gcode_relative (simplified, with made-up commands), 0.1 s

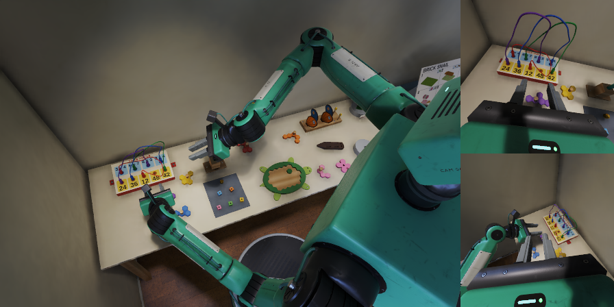R 552 63 375, 57 55 -61, 69 -72 0, 22. L 659 182 149, 72 -39 -57, -47 -88 0, 43. Base. Camera 217 380 1108, 28 -45 -85, -79 -61 6

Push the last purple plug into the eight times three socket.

T2 G91 G1 X-4.6 Y3.3 Z2.3 A0.0 B0.0 C0.0 S49.2
